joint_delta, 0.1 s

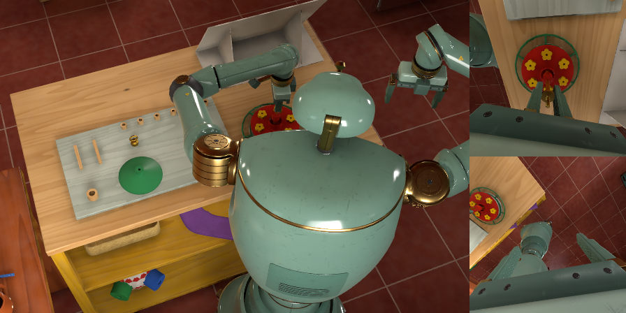R joints 123 57 -82 126 -110 133 -155, 340 -233 1170, 0 -1 -100, 0 -100 1, 110. L joints 75 28 -74 100 112 -121 -149, 471 107 924, 0 0 -100, 98 19 1, 21. Torso joints 326. Camera -683 128 2393, 54 5 -84, 12 -99 2

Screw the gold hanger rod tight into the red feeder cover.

L498500502502500498476479
